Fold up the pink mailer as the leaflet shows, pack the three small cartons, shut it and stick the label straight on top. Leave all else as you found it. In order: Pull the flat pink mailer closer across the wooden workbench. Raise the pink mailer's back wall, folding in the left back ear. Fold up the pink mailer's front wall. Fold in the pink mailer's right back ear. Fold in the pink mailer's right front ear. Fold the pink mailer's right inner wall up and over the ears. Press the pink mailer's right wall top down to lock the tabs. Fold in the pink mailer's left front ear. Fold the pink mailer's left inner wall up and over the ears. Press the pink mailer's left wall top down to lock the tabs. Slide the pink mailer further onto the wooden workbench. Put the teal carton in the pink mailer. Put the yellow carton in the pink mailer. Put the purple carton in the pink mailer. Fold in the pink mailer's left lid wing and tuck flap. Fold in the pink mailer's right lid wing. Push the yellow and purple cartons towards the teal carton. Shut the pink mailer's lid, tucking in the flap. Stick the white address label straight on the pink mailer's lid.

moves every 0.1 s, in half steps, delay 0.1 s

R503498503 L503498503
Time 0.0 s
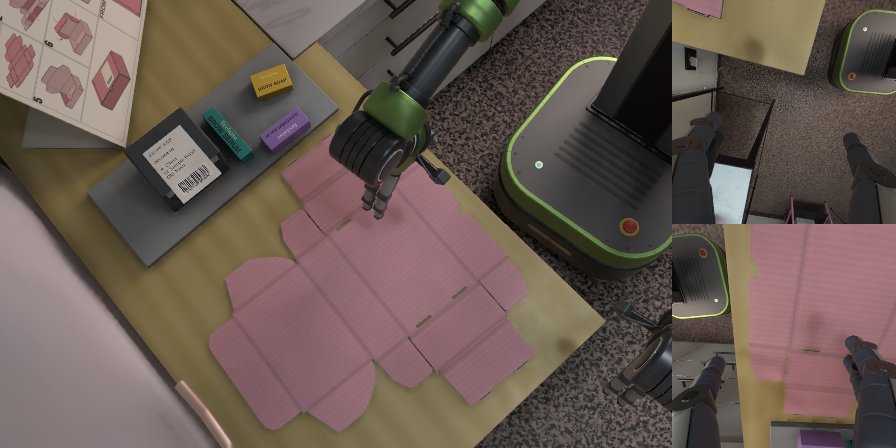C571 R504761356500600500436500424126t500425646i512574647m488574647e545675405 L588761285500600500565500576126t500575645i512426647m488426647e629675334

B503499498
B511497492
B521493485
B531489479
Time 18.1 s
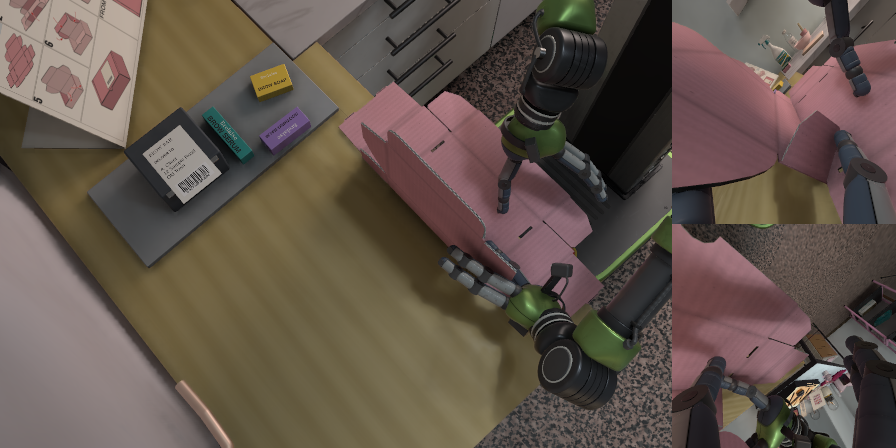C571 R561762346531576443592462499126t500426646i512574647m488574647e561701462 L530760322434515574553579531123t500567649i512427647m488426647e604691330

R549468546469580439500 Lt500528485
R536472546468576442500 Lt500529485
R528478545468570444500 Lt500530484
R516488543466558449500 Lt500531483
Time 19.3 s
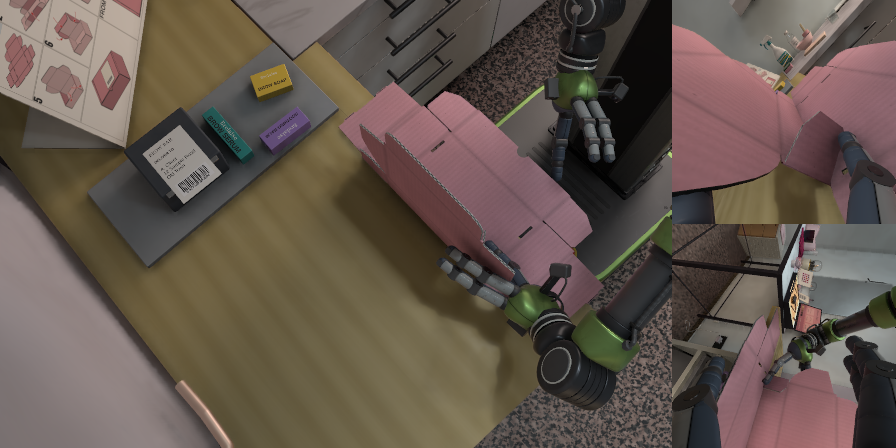C571 R571762358499518402523404482126t500425646i512574647m488574647e548695481 L529759322434514573552579532126t500570647i512426647m488426647e604691330

R486458486502500499500
R484448485506500500500 Lt500534479i500501500
R478442474513500500500
R468444461521500499500t500503501
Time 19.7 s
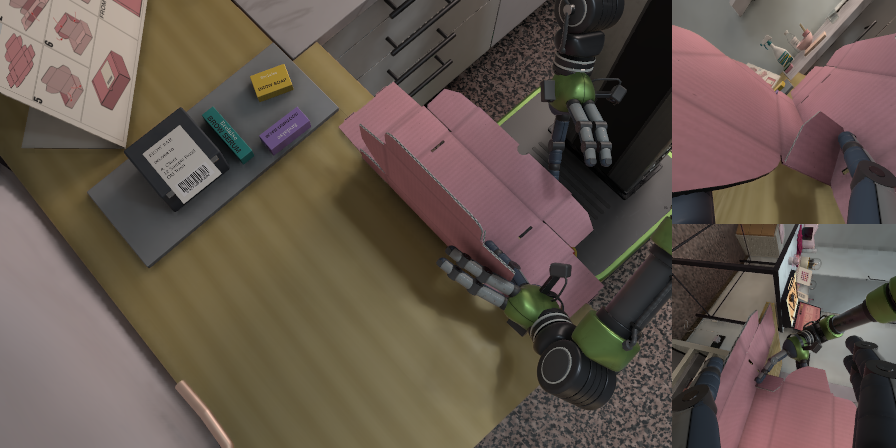C571 R569758355499519402522404481126t500423645i512574647m488574647e551695482 L529759322433514573552579533126t500570647i512426647m488426647e604691330

R460448451525500499500
R454460445527498498500t500504502
R451470443525498499500t500504501 Li500499499
R447484443522498501500t500504501
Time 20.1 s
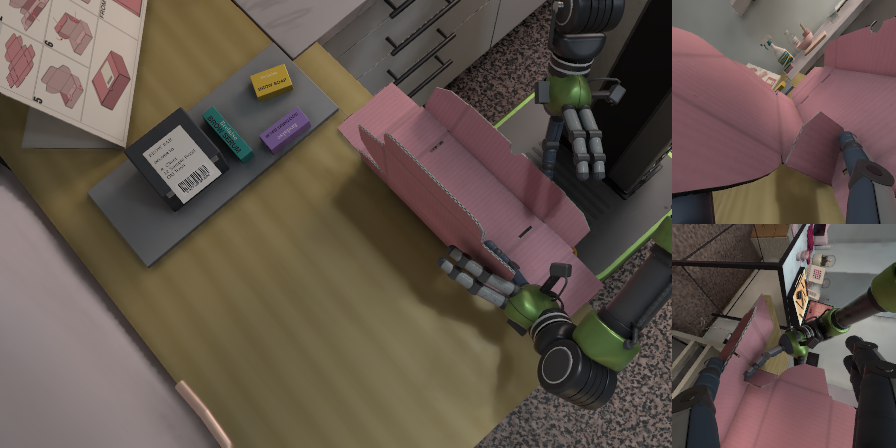C571 R564749349499532405520407469126t500423645i512574647m488574647e557697479 L529759322433513573551579532126t500571647i512427647m488426647e604691330

R447496445517500500500t500504501
R452506452513500501500 Li500499500
R460512462509500501500 Li500499500
R473510474505498502500
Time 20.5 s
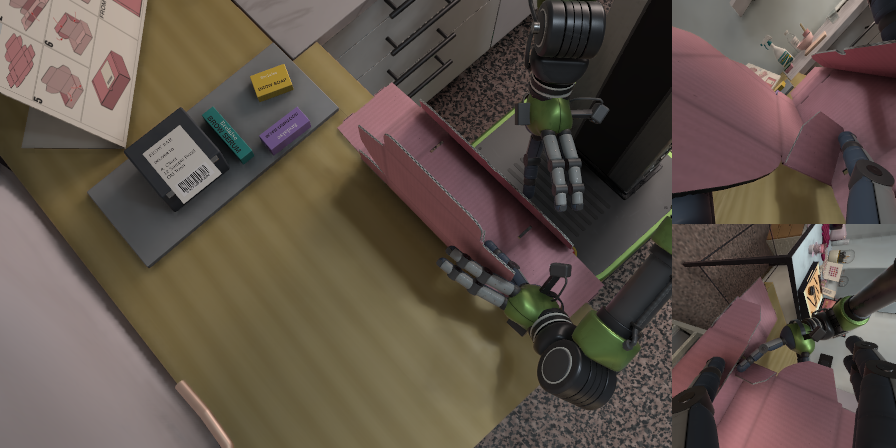C571 R554747339501545411518412456126t500425645i512574647m488574647e561700467 L529759322433513573552579533126t500571647i512426646m488426647e604691330

hold
hold
Rt500502502
hold
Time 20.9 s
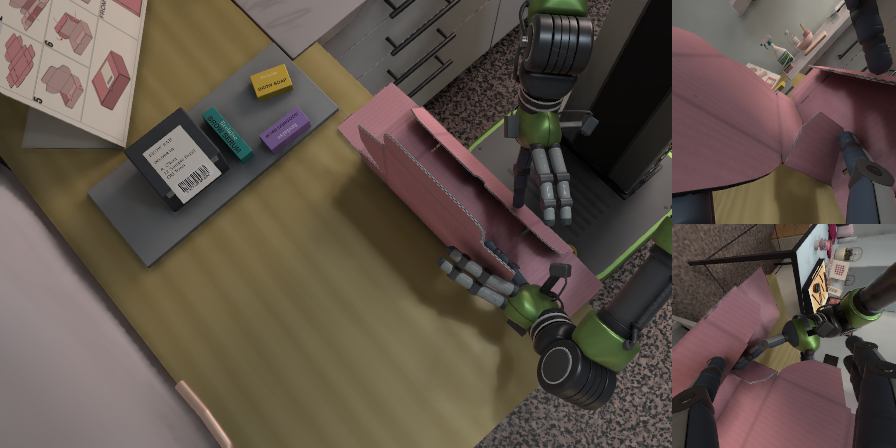C571 R551748336501548412519414453126t500426645i512574647m488574647e562701462 L529759322433513573552579533126t500571647i512426646m488426647e604691330

R497502497t500501501 Li500500501
hold
R501500502
R514490525494494502500 L505516507
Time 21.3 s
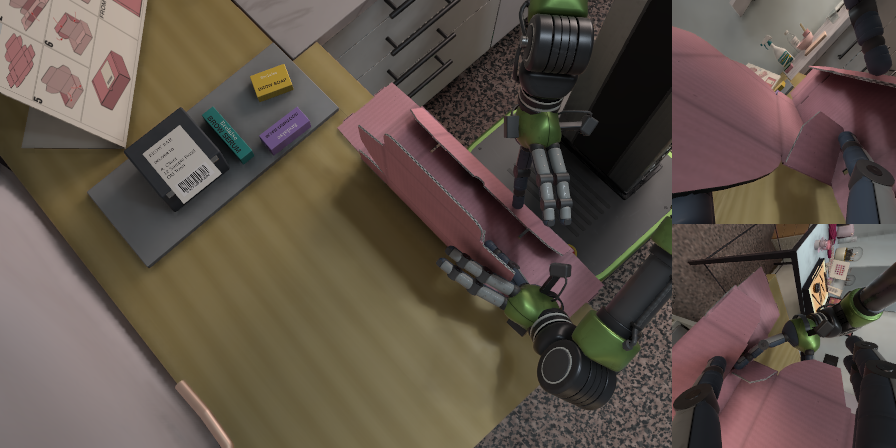C571 R551748336501548412519414453126t500426646i512574647m488574647e562701462 L529759322433513573552579533126t500571647i512425647m488426647e604691330

R530480551490486502500t500500499 L505512507i500501500
R532472574487472500500t500499500 L505510507i500501500
R521468586489460500500t500498499
R485466591494456500500
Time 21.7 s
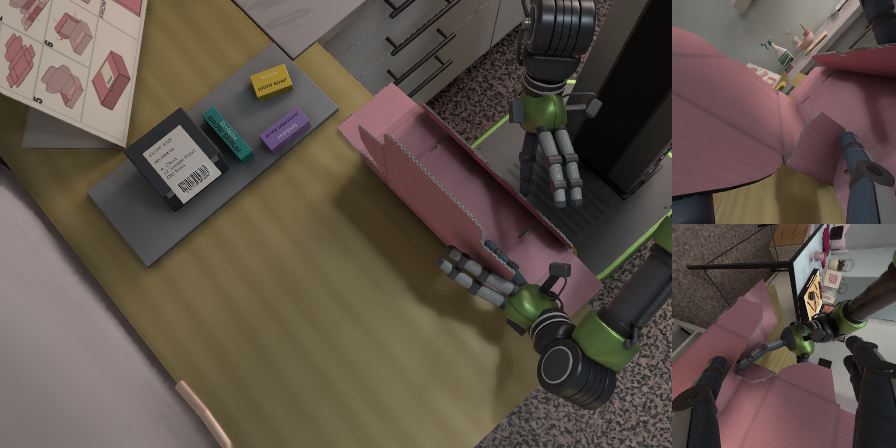C571 R555745343507544411522412458126t500427646i512574647m488574647e563699471 L529759322433513573551579533126t500573647i512426647m488426647e605692331

R448466594496454501500t500499499
R419474592498456501500 Li500500499
R408484590496458501500
R401494588497460503500 Li500499499
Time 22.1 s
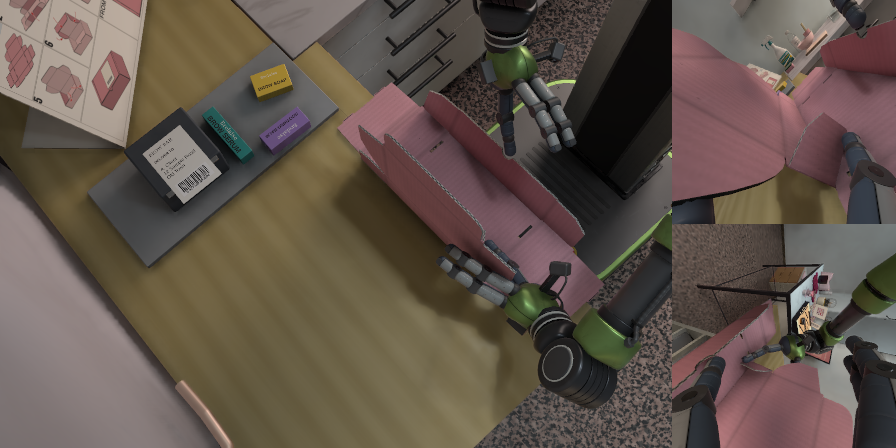C571 R548739360532542415532411468126t500425645i512574647m488574647e576696478 L529759322433513573551580532126t500574646i512427647m488426647e605692331

R388500589495458504500
R375504587495456504500
R363510579493456505500 Li500499500
R357520564489456506500
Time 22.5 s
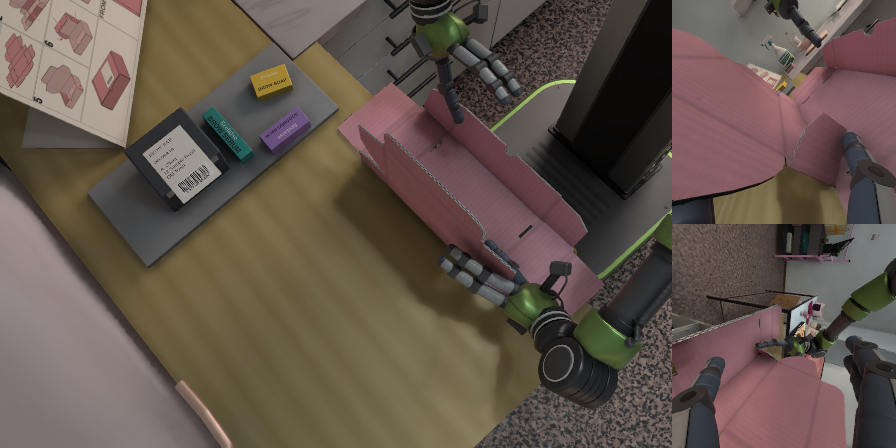C571 R530739375551540424540411480126t500425645i512574647m488574647e581699460 L529759322433513573551580532126t500574646i512426646m488426647e605692331

R353534542486454507500 Lt500530481
R359546516483448511500
R378548488480440514500
R406548465478440515500 Lt500529481
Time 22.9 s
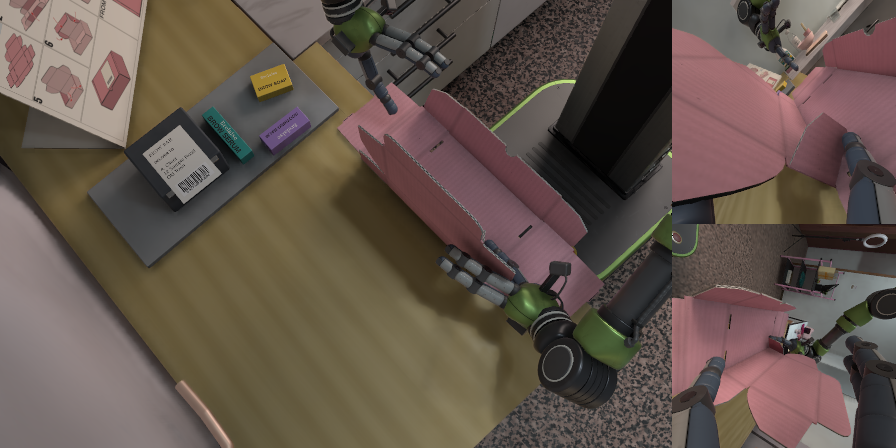C571 R504744384570536438547412501126t500425645i512574647m488574647e555702446 L529758322433513573551580532126t500574646i512426646m488426647e605692331

R436544447481450513500
R468542437487468511500 Lt500528481
R502534431494484507500 Lt500528482
R532524443500496504500
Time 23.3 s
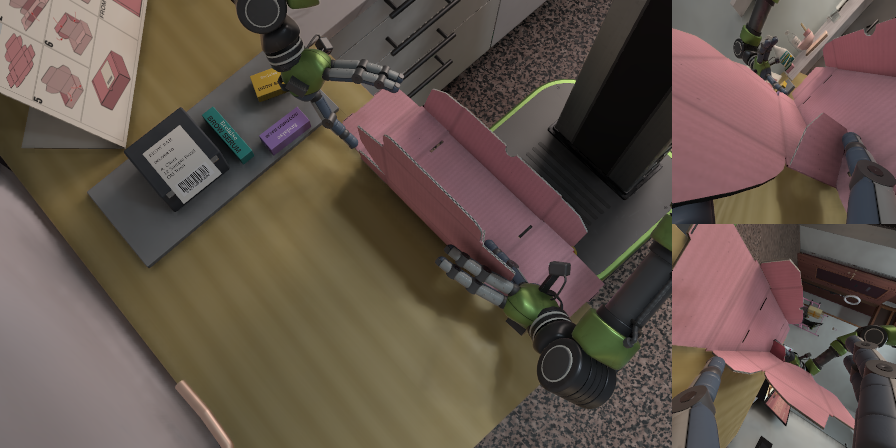C571 R491752377584535458548417527126t500425645i512574647m488574647e530696436 L529759322433513573551580533126t500574646i512426646m488426647e605692332

R555508482504506505500
R571498514508514504500
R578490520513522501500 Lt500528482
R581488504518528497500
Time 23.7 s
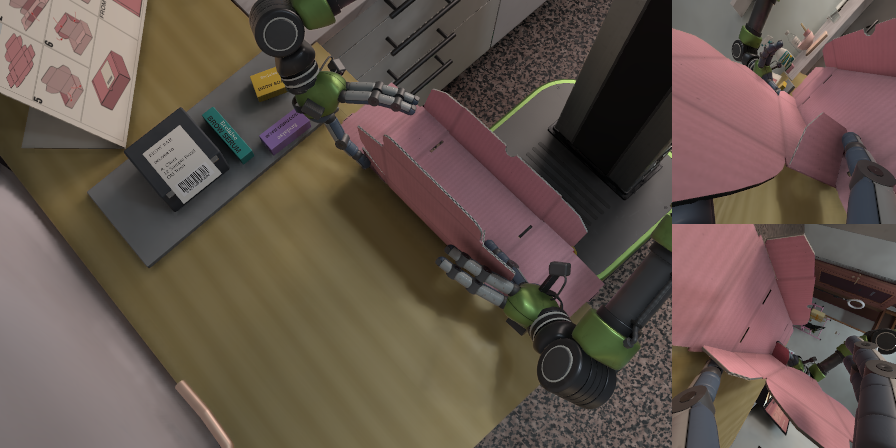C571 R498755371583538458551418526126t500424645i512574647m488574647e537698436 L529759322433513573551580533126t500574646i512426646m488426647e605692332

R577488478522536492500t500501501 Lt500527482
R571490455521542488500 Lt500526483
R560492437518546485500 Li500501501
R547496427513544489500t500503501
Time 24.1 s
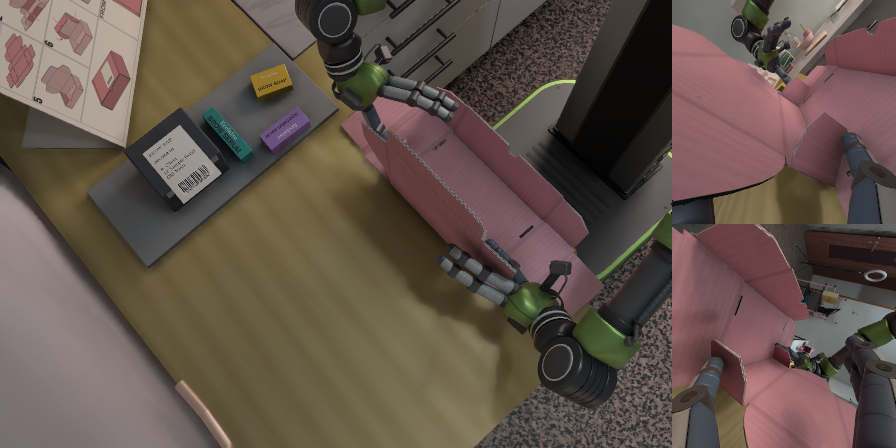C571 R510753370575541449552415508126t500423645i512574647m488574647e553702443 L529759322433513573551580532126t500574646i512426646m488426647e605692332

R533500422511538496500
R519504425508526504500t500503502 Lt500527483
R505504438504510505500t500503501
R497504458501498502500t500503501
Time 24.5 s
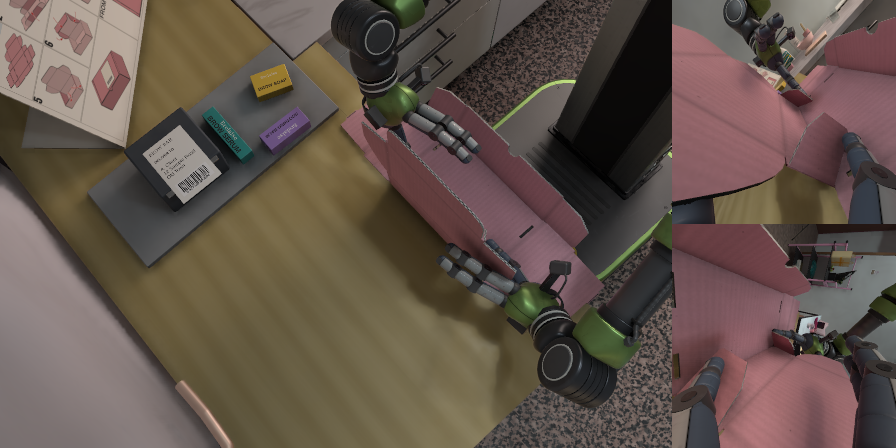C571 R518753355561544434548413486126t500424645i512574647m488574647e558702445 L529759322433514573551579532126t500574645i512426647m488426647e605692332

R496502478500494500500
R499500503499498498500 Li500500499
R499496539499508498500 Lt500528483
R491494567498516494500t500499500
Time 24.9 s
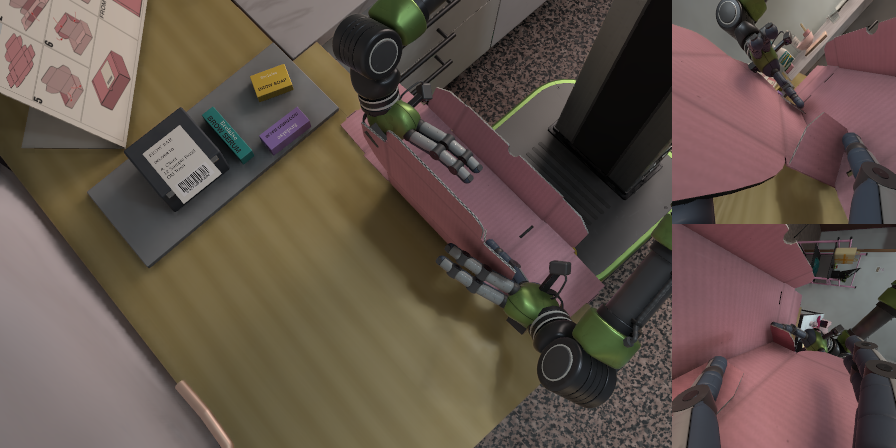C571 R518754350561545435548414486126t500427646i512574647m488574647e555702442 L529759322433513573552579533126t500574645i512427647m488426647e605692332

R472494581497520491500 Lt500527483
R451494580496522489500t500498499 Lt500527483i500499500
R433498578498526490500
R441500588501526491500 Li500499500
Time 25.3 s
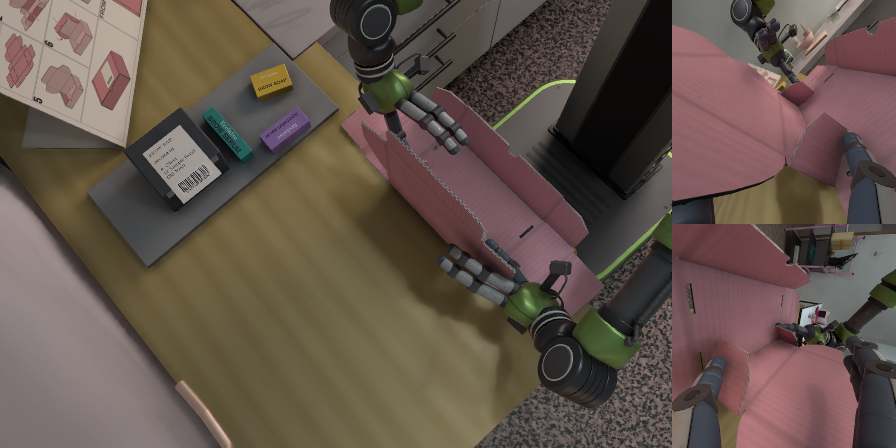C571 R513752363556541428543411482126t500426646i512574647m488574647e560702447 L529759322433513573551580532126t500574646i512426646m488426647e605692331

R479498615504524492500
R528502633504522494500
R574514624504522492500 Lt500528482
R597522588504518492500
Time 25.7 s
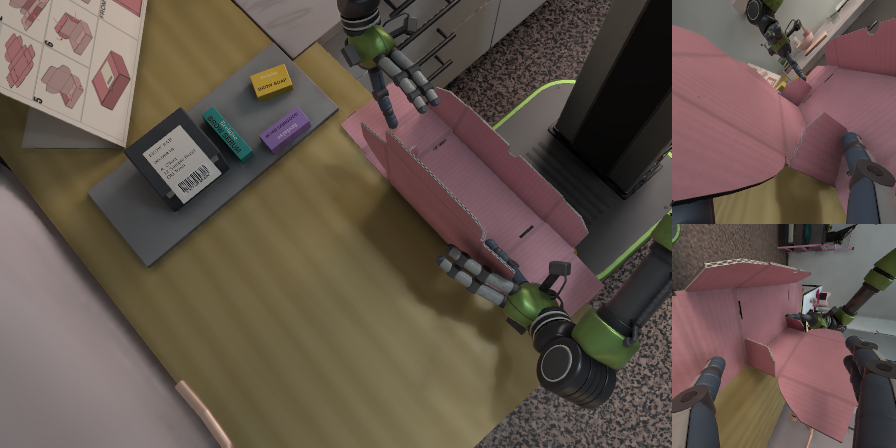C571 R506752379547539421535410476126t500425645i512574647m488574647e568702450 L529759322433514573552579533126t500574646i512425646m488426647e605692331

R597522532502512495500
R575512489503506497500
R539500468 Lt500527482i500501500
R501488461502498495500
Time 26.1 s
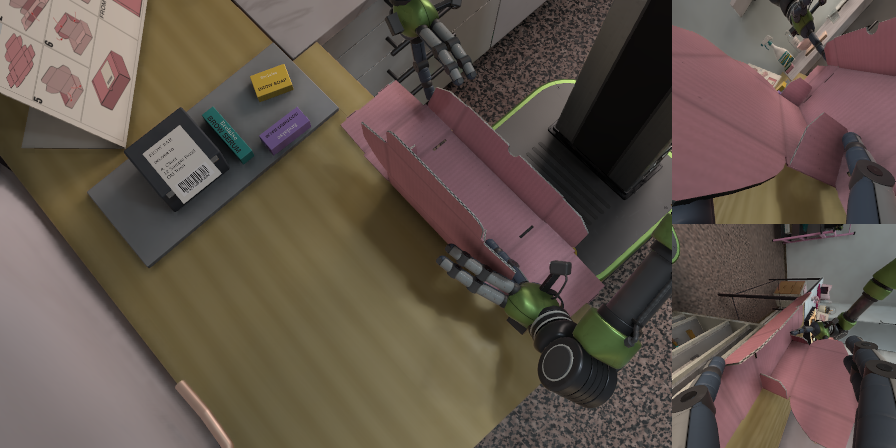C571 R523756391540539417529409471126t500425645i512574647m488574647e586698455 L529758322433513573551580532126t500575646i512425646m488426647e605692331

R467478452504496492500 Lt500527483i500501501
R455472442505490490500
R463474435503484490500
R483476432504476492500
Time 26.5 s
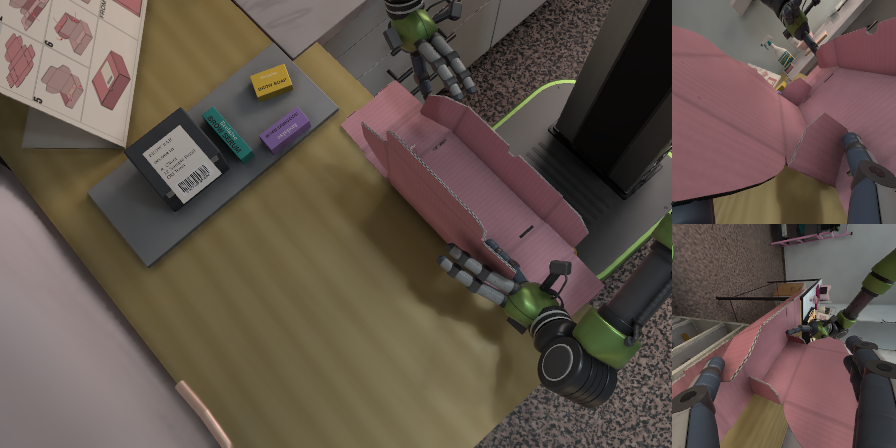C571 R520753383543539419526408469126t500425645i512574647m488574647e579700455 L529758322433513573551580532126t500575646i512426647m488426647e605692331

R506480431504474492500
R525486435504472494500 Lt500526483
R542494440507470495500t500501501 Li500500499
R551502449510470498500
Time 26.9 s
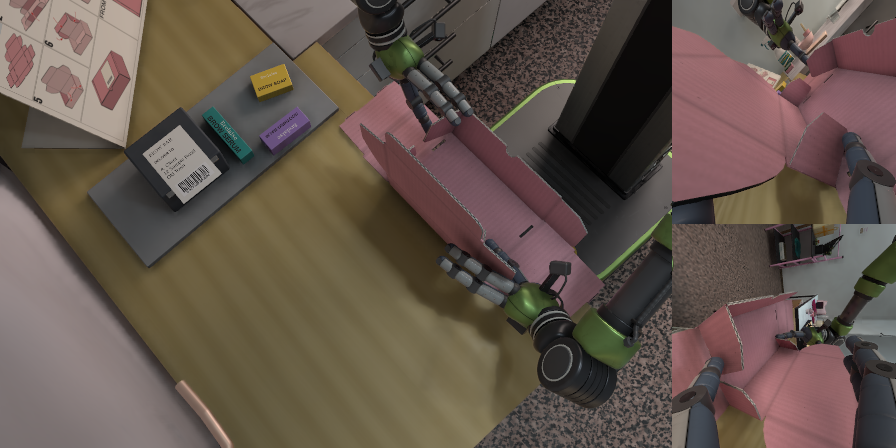C571 R520749371557539427526408471126t500424645i512574647m488574647e566702451 L529759322433513573551579532126t500574646i512426647m488426647e605692331

R557508464511476500500 Lt500526484i500499499
R556512477508484504500
R550512490t500502501
R538512499t500503501 Lt500527484
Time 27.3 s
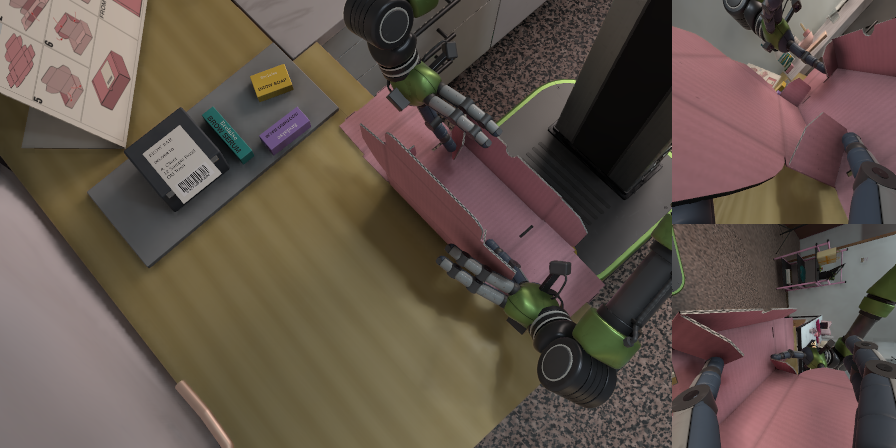C571 R528750365567542439530409469126t500424645i512574647m488574647e562702449 L529759322433513573552579533126t500574645i512426646m488426647e605692332

hold
R497500503499502498500
R462488508496506495500 Lt500527483
R432482519495512491500
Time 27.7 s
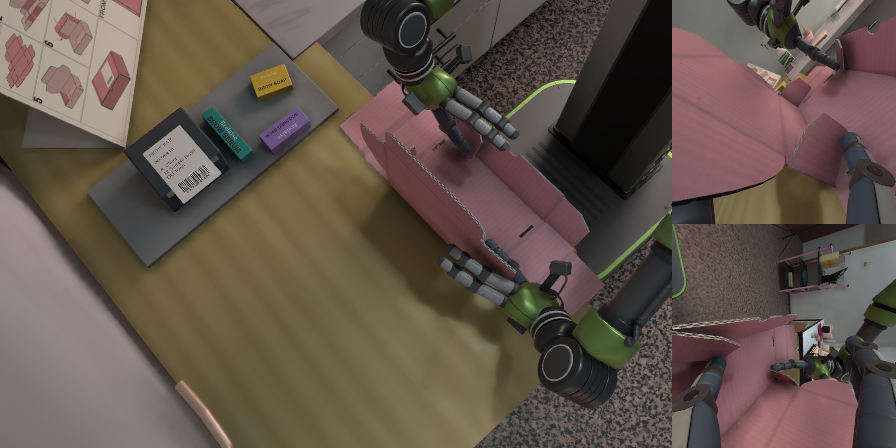C571 R534752364567544440531410469126t500426646i512574647m488574647e564702451 L529759322433513573551579532126t500574646i512426646m488426647e605692331

R421484536495522493500t500499500 L505516502t500527482
R428492554495530498500
R449502575496542501500t500499499
R466506592498548505500t500499499 Lt500527483
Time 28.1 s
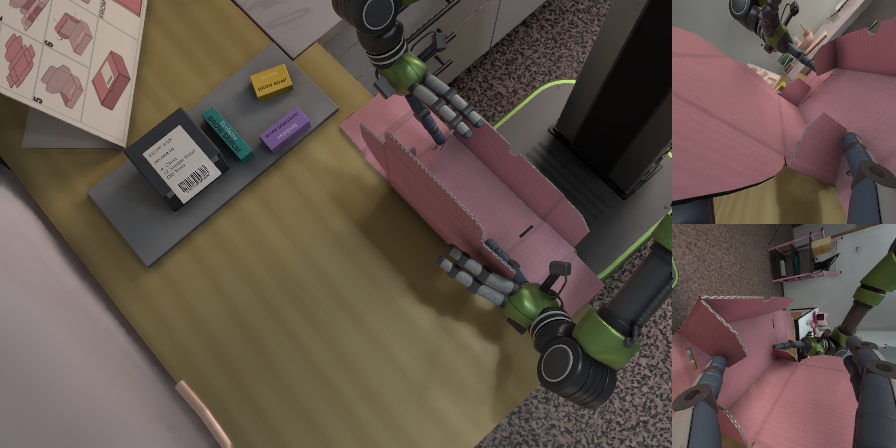C571 R522749368563539433525408469126t500426646i512574647m488574647e563702449 L529759322433513573552579533126t500574646i512426646m488426647e605692331

R475500610500552504500 Li500500501
R480494606501544504500
R488494571503528501500
hold
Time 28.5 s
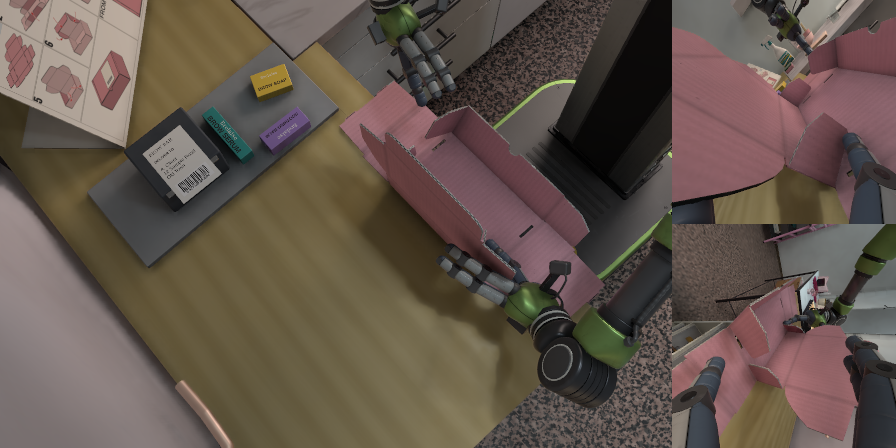C571 R514749387538539416516408464126t500425645i512574647m488574647e578700453 L529759322433513573551579533126t500574645i512425647m488426647e605692331

hold
R500500500 Lt500527484
Lt500526485
Lt500525485i500501500
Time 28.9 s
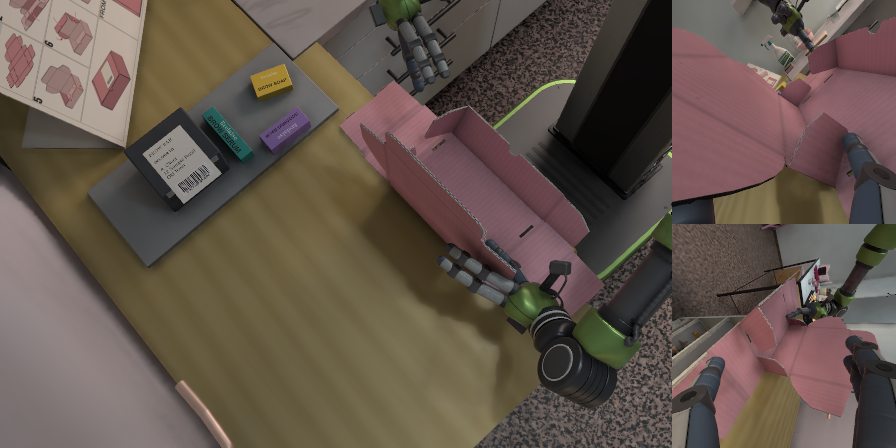C571 R514749391533540415514408462126t500425645i512574647m488574647e581700453 L529759322433513573551579533126t500574645i512426647m488426647e605692331

hold
R499500498
Lt500526484i500500499
hold
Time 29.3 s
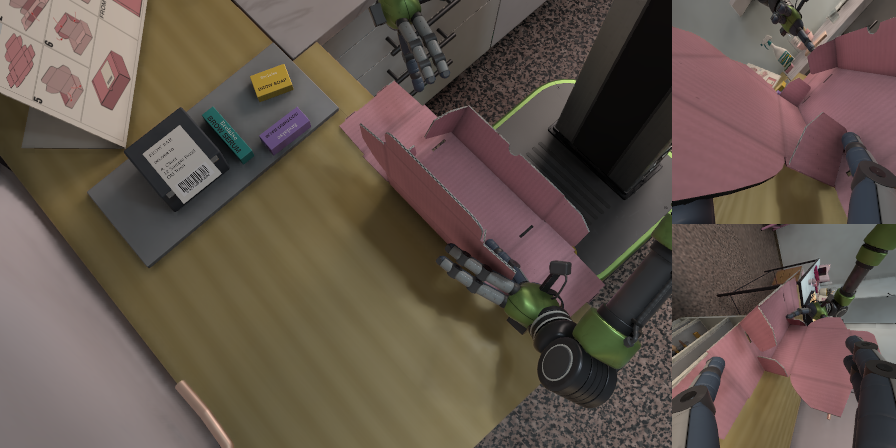C571 R513749391533540415514408462126t500425645i512574647m488574647e580700452 L529759322433514573552579532126t500574646i512427647m488426647e605692331

hold
Rt500503500i500496500m500505498
R500500500t500506500i500493501m500517491 Lt500527484i500499500
Rt500506500i500477505m500521488
Rt500507500i500477504m500520487
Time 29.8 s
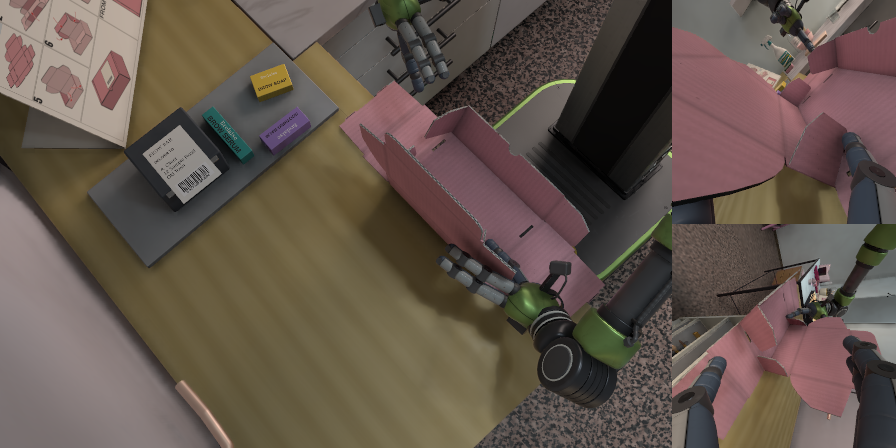C571 R513749391533540415514408462126t500428645i512570647m488579644e580700452 L529759322433514573552579532126t500574646i512426646m488426647e605692331

Ri500477503m500516488 Lt500527483
Ri500479501
Ri500483499
Ri500487498 Lt500527482
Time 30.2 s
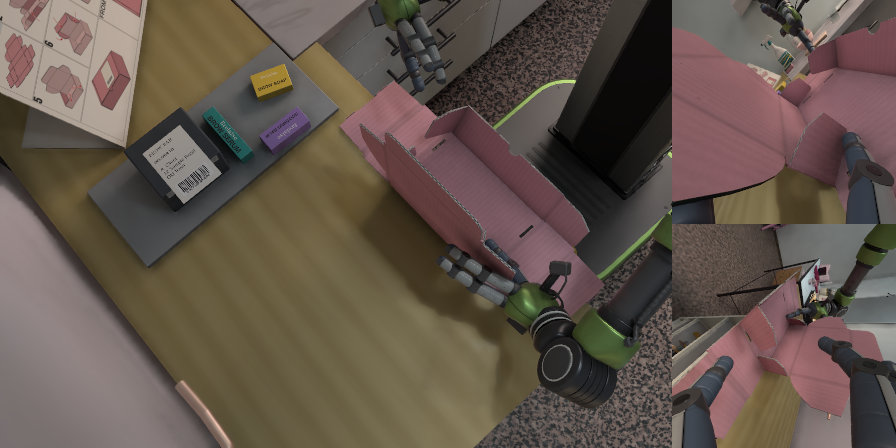C571 R513749391533540415514408462120t500435646i512543651m488601630e580700452 L529759322433513573552579532126t500574646i512426646m488426647e605692331

Ri500491497
Ri500492497 Lt500528482
Ri500494497
hold
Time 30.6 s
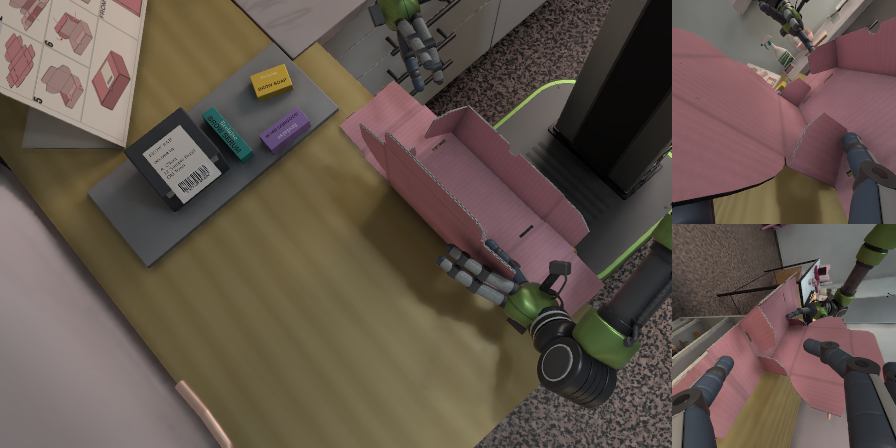C571 R513749391533540415514408462114t500435645i512529648m488603628e580700452 L529759322433513573551579533126t500574645i512426646m488426647e605692331

Ri500498499
R501508508503500501500
R498542548513504506500 L508514504489500506500
R497582589523506511500 L508512505488500507500
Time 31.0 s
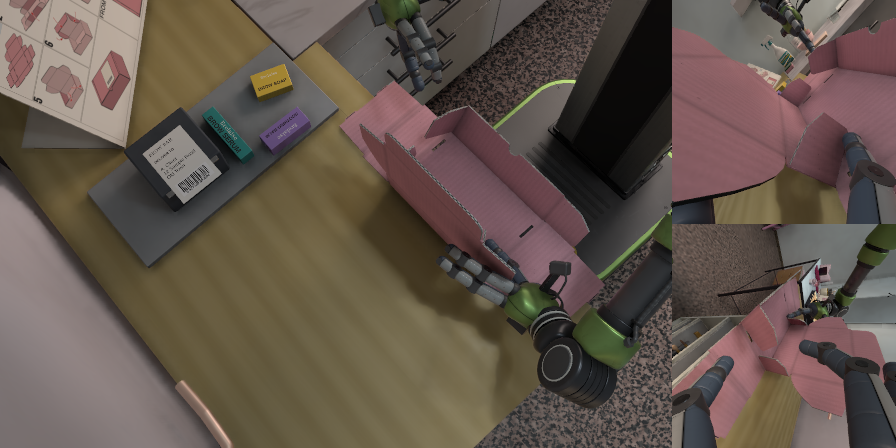C571 R513750392533541415515409461112t500435646i512525647m488603628e580700452 L529758322433513573551579533126t500575646i512426646m488426647e605692331

R496606610530508512500 Lt500527483
R497612608533508513500 L508514504i500500501
R502610591532510512500 Lt500526483
R503606571529510509500 Lt500525483
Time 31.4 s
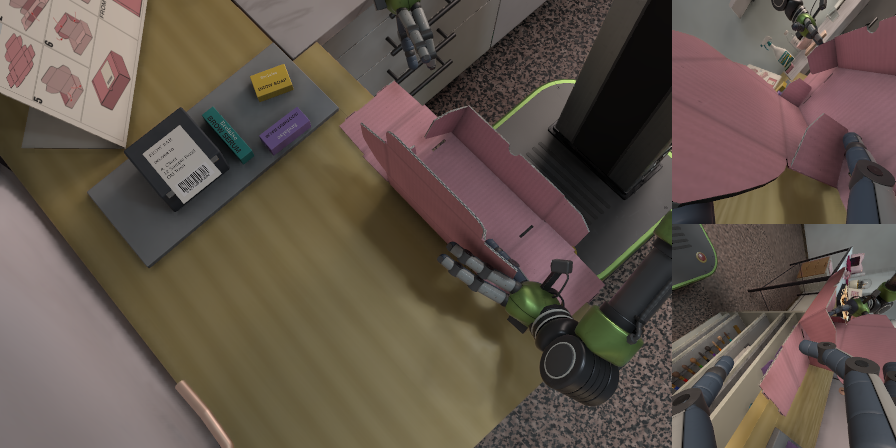C571 R512768410526557422519418446112t500435645i512525647m488603628e584699449 L529758322433513573550581531126t500575646i512425647m488426647e606693333

R504602550524510508500 Lt500525484i500501500
R503600531522510507500
R506600511518512504500
R509596495514514503500 L507514502493500503500
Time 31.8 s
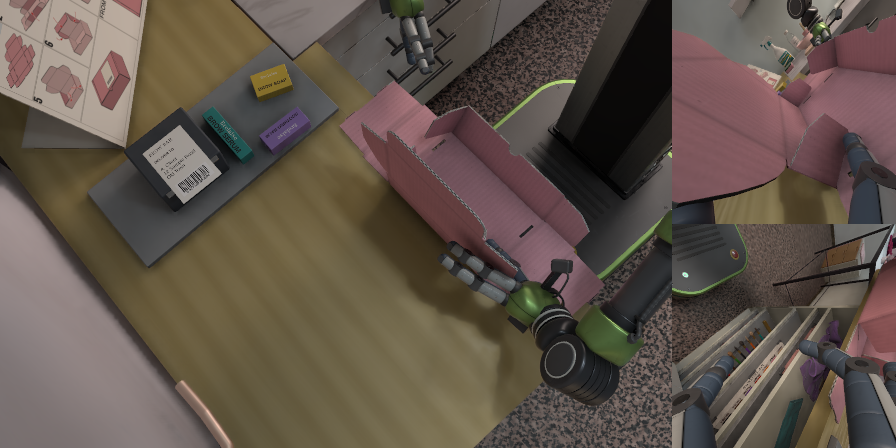C571 R512787419519569430518427434112t500435645i512525647m488603628e584699448 L529758323433513573550581531126t500575645i512427647m488426647e606693333

R506574483510516503500
R498546473505518502500
R487520464503524501500
R478502459500528500500 Li500500499
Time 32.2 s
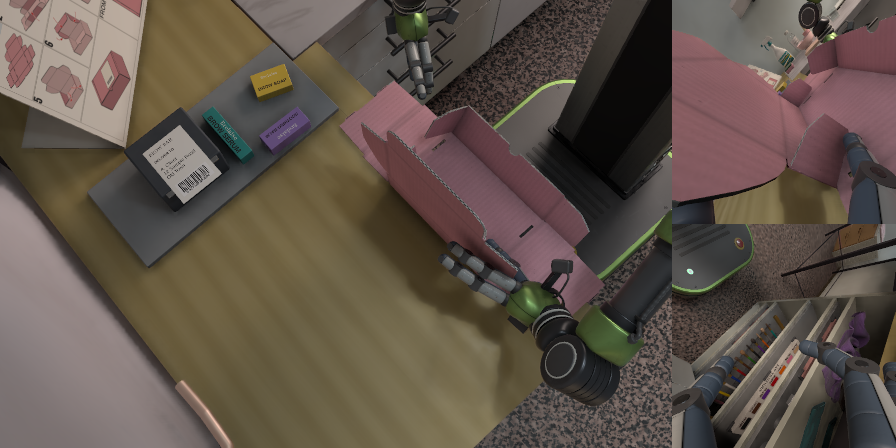C571 R513800415511572432512431429112t500435645i512525647m488603628e581700450 L529758322433513573549581531126t500575645i512427647m488426647e606693333

R482466464498528501500
R494434472498526501500 Li500499499
R505416474498526501500m500501500
R508414469498526501500
